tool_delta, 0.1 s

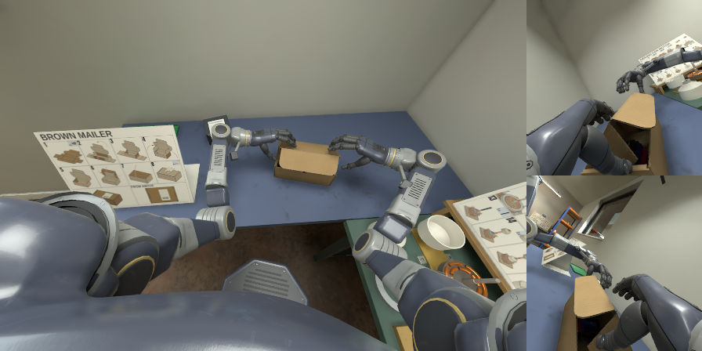R 266 488 387, -63 73 27, -63 -69 37, 80, tips 15 -1 125, 21 93 126, 4 95 125, -12 95 122, -27 95 107. L 77 519 441, 68 73 -7, -72 67 -17, 81, tips 15 1 124, 21 -95 126, 4 -95 125, -12 -96 121, -28 -96 107. Base. Head 12 57. Camera 1427, 0 84 54, 100 0 0

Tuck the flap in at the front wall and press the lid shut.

R508504496505493507507t500497500i500505500m500503500r500503500l499504498 L500500500t500500500i500500500m500500500r500501500l500500500 B500500500 E500500
